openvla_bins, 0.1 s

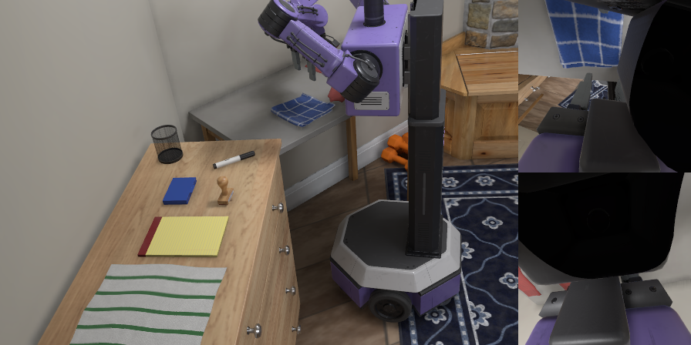R 167 -407 2063, 17 83 53, -85 40 -35, 45. L 215 -354 1980, 14 81 57, 85 -39 35, 45. Base. Camera 1093, -14 -81 -57

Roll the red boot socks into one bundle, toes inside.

128 128 128 128 128 128 122 128 128 128 128 128 128 121 124 128 119
